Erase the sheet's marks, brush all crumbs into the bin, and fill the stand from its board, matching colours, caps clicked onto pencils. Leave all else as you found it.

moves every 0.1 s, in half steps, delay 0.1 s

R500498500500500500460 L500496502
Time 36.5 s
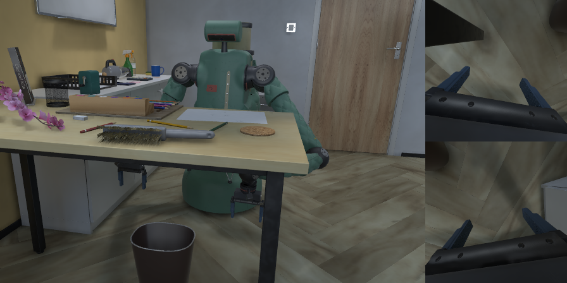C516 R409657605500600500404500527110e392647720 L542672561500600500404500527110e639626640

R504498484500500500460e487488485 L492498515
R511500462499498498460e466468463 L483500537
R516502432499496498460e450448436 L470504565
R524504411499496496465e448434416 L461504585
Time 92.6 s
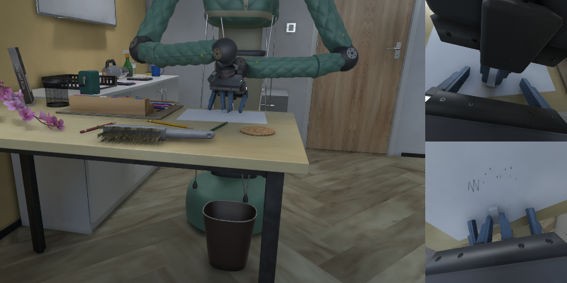C516 R514551548509597523407500536016e421498625 L514550545473566430406500535110e648501619

R484500506
R522500493
R529500491
R514500495
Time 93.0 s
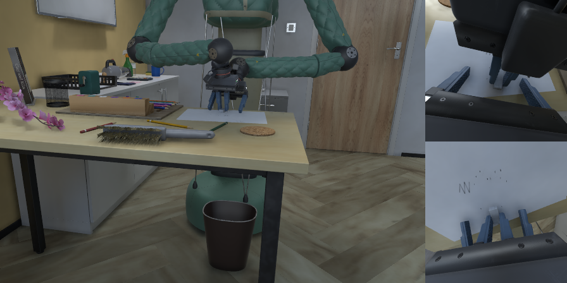C516 R514551548508597523406499535016e422498625 L514550545473566430407500536110e648501619

hold
hold
hold
R502500500
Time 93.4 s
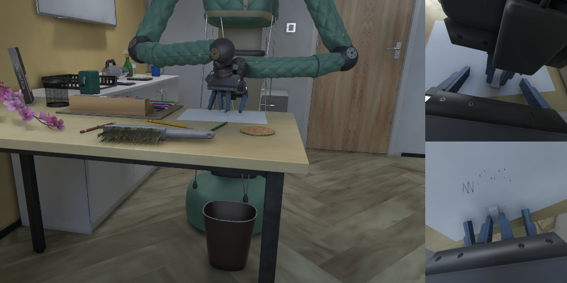C516 R514551548508597523407499536016e422498624 L514550545473566430406500535110e648501619

hold
hold
hold
hold
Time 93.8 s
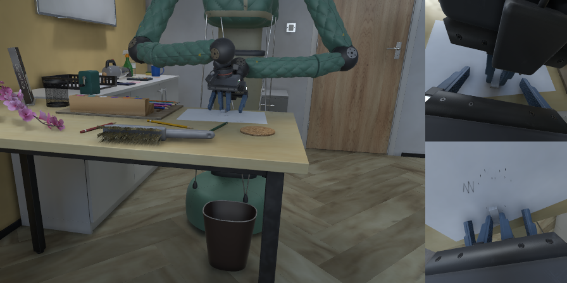C516 R514551547508597523407499535016e422498624 L514550545473566430407500535110e648501619

hold
hold
hold
R502490500e496494493 L501504502
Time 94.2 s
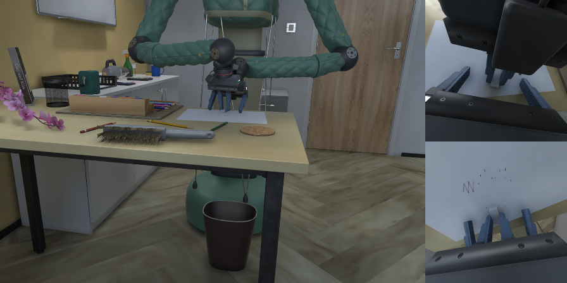C516 R514551547508597523407499535016e422498624 L514550545473566430407500535110e648501619

R500480498 L500482498505500497492
R500474484 L500474482e499490471
R500478467 L501474463502500499495
R502486447 L502484447
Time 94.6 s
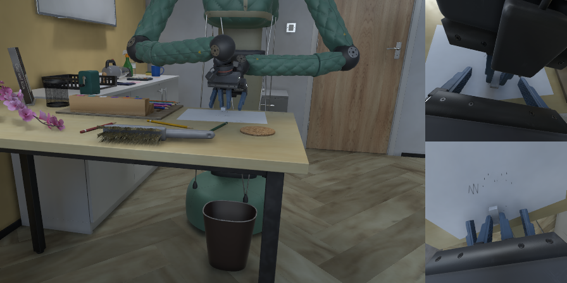C516 R515547544508597523407500536016e422497621 L514547542474568431407500535102e648499615

R503496435 L501492435
R501504436 L503504437e489490462
R501510453 L502512451e489492469
R498506475 L502510476
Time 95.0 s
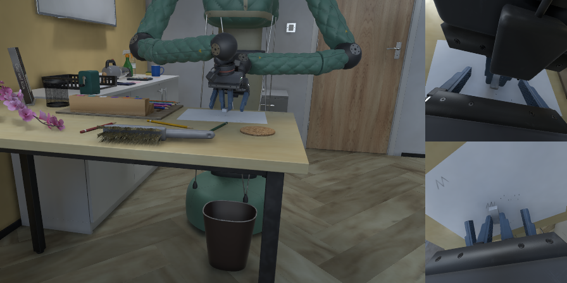C516 R515548531508597523407499536016e427494613 L515548529474568432407500536104e647498609

hold
L500498502
R499498504
R500500502
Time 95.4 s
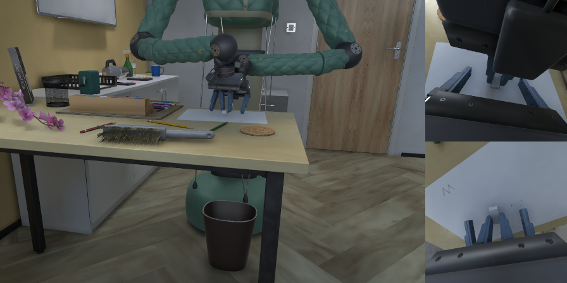C516 R515548530508597523407500536016e427494613 L515548528474568432407500536104e647497608

hold
R500500500
R500500500 L498500501
R500500500 L498500501
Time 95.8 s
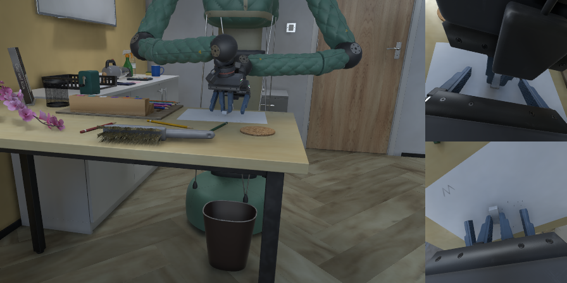C516 R515549530508597523407500536016e427494613 L515548528474568432407500536104e646497608

hold
hold
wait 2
L500506502
R500496500 L500514502500500500506
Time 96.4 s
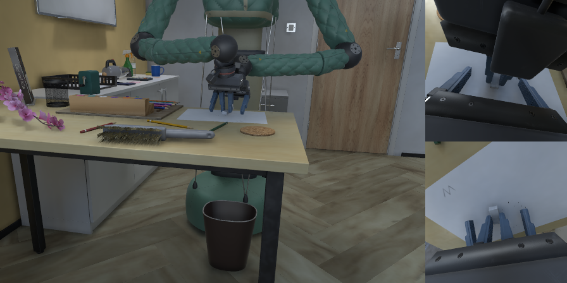C516 R515549530508597523407500536016e428494613 L515549528474568432407500536104e646498608

L500514502
L500508500
L500508502
R498500501 L500512502
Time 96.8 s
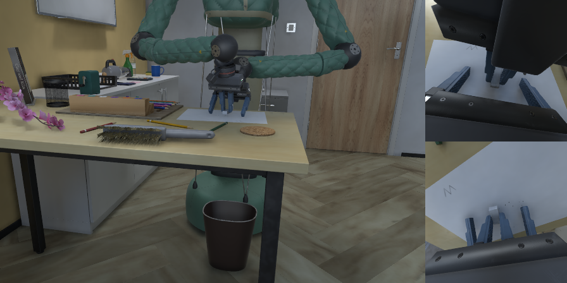C516 R515548530508597523407500536016e428494612 L514550528474568431407500536109e646498609

R498502500 L500518502
R500504500 L501524502
R500508502 L501526502
R502512500
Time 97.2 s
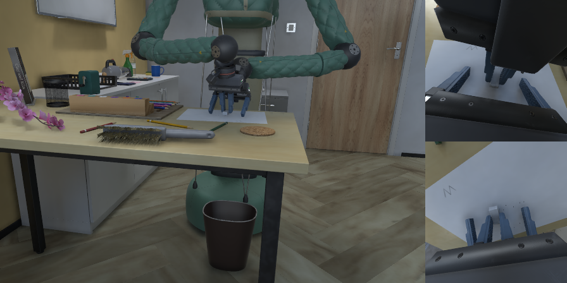C516 R516550530508597523407500535016e428494612 L514550528473567430407500536109e646498610

R516510494
R529502489
R509500498
R477500511
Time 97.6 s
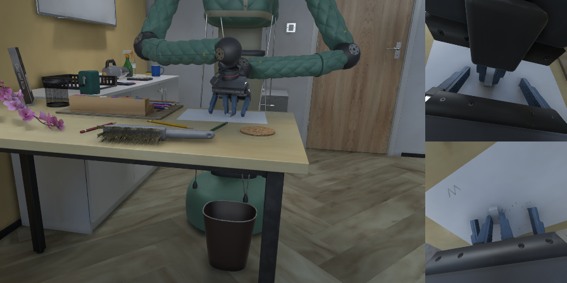C516 R519551528508597523407499535016e432494611 L515550528473566430407500536109e646498610

R452500519 L500526502
R453500517
R484500506
R522500493
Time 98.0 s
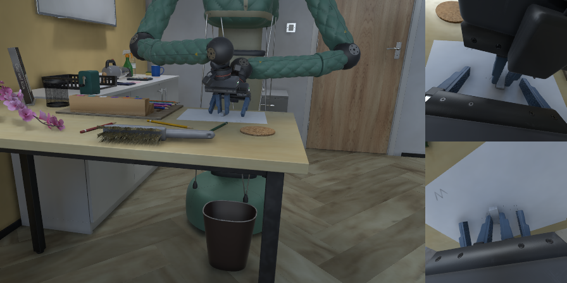C516 R512551531509597523407500536016e426494614 L514550528473566430407500536109e646498610

R545500486e538496470
R543500486
R511500497
R477500511
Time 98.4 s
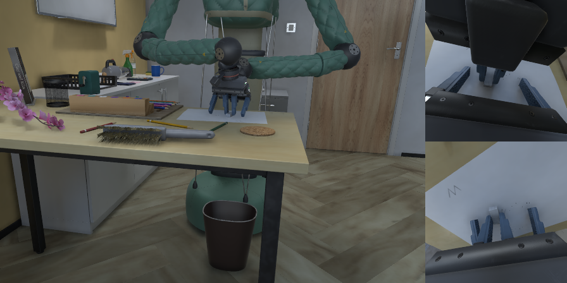C516 R519551528508597523407499536016e431494610 L514550528473567430407500536109e646498610

R452500519
R452500519
R484500506
R522500493
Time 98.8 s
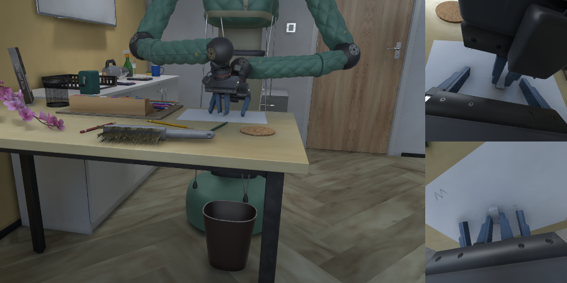C516 R512551531509597523407500536016e426494614 L514550528473567430407500536109e646499610

R545500484
R545500486
R513500497
R475500510
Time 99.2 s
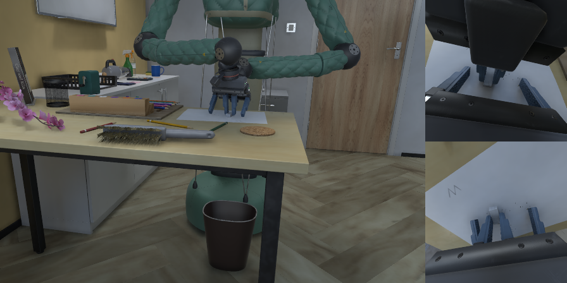C516 R519551528508597523407499536016e431494611 L514550528473567430407500536109e646498610

R452500519
R455500518
R486500507e492494498
R522500493e519494480
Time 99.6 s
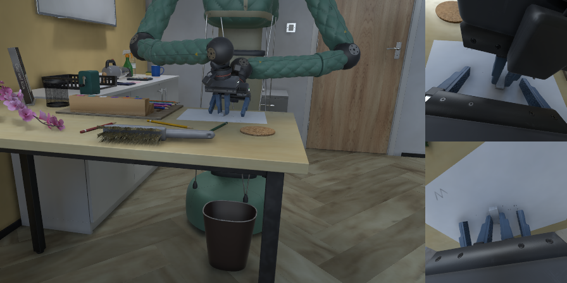C516 R512551531509597523407500536016e426494614 L514550528473567430407500536109e646498610

R545500484
R545500484
R513500497
R475500510
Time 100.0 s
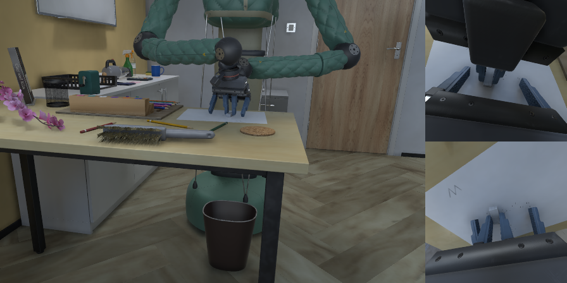C516 R519551528508597523407499535016e431494610 L514550528473567430407500536109e646498610

R452500519
R452500519
R486500507
R518500494
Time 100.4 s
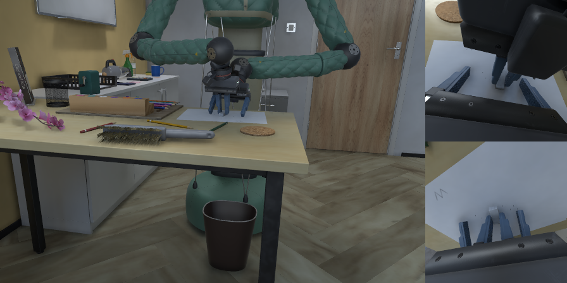C516 R512551531509597523407500536016e426494614 L514550528473567430407500536109e646498610

R527500492
hold
hold
hold
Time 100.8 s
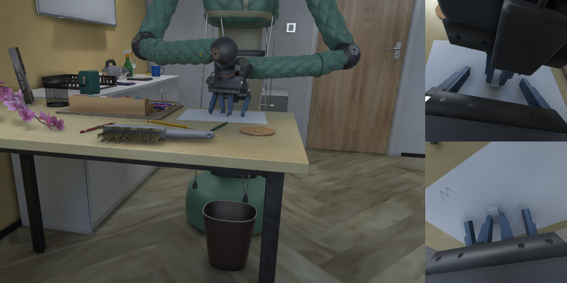C516 R515551530508597523407499536016e428494612 L514550528473567430407500536109e646498610

hold
hold
hold
hold
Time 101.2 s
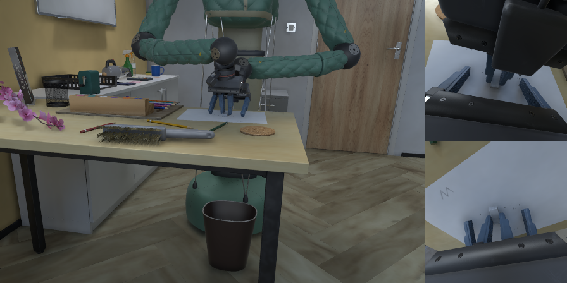C516 R515551530508597523407499536016e428494612 L514550528473567430407500536109e646498610

hold
hold
R520500493
R533500490
